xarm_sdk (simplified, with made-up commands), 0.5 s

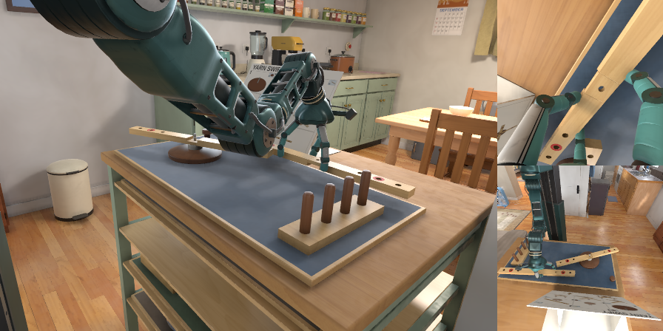R 567 356 58, 3 1 -100, -93 -36 -3, 95, tips 0 -6 150, 69 40 151, -69 40 151. Base. Camera 68 -366 332, 38 86 -34, 92 -39 4
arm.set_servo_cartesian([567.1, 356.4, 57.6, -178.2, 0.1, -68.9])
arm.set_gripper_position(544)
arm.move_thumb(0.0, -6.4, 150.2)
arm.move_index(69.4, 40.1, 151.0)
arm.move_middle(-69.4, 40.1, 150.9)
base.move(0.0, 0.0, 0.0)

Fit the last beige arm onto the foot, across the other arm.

arm.set_servo_cartesian([504.0, 383.5, 134.6, -178.4, -0.2, -65.9])
arm.set_gripper_position(459)
arm.move_thumb(0.0, 15.2, 135.3)
arm.move_index(54.1, 31.5, 154.7)
arm.move_middle(-54.9, 31.4, 154.6)
base.move(-0.2, 0.0, 0.0)
